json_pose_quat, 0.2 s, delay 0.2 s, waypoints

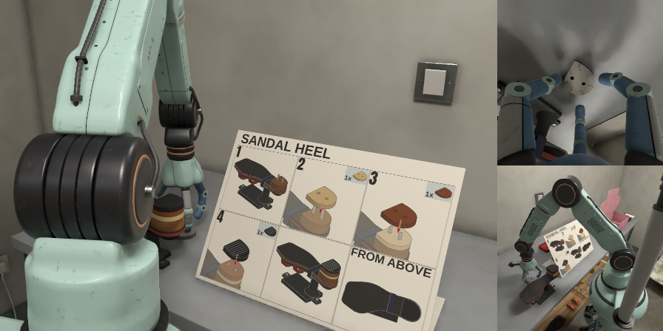R 465 88 39, 1 0 -100, 3 -100 0, 65, tips 0 -40 146, 35 20 147, -35 20 146. Base. Camera -429 -278 497, 92 22 -32, 24 -97 1
{"arm": {"position": [0.465, 0.088, 0.039], "rotation": [0.002, 1.000, 0.016, 0.003], "gripper": 0.065, "thumb": [0.000, -0.040, 0.146], "index": [0.035, 0.020, 0.147], "middle": [-0.035, 0.020, 0.146]}, "base": [0.000, 0.000, 0.000]}

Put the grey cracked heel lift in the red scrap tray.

{"arm": {"position": [0.464, 0.088, 0.014], "rotation": [-0.001, 1.000, 0.013, 0.002], "gripper": 0.064, "thumb": [0.000, -0.039, 0.146], "middle": [-0.034, 0.020, 0.146]}, "base": [-0.001, 0.000, 0.000]}
